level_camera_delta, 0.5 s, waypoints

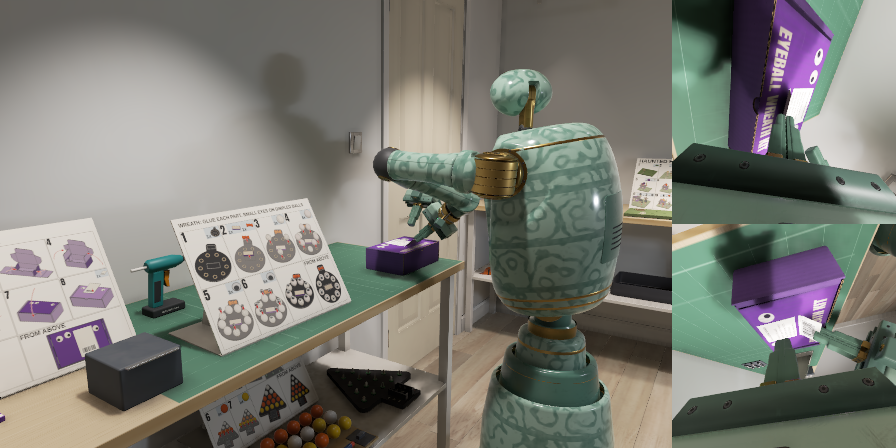R 255 318 1738, -40 76 -51, 78 -1 -62, 0. L 267 352 1649, -60 65 47, -51 -76 41, 0. Base. Camera 1249, 0 18 98, 100 1 0

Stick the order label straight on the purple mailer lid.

R476542470500501500501 L500500500500500500501 B500500500
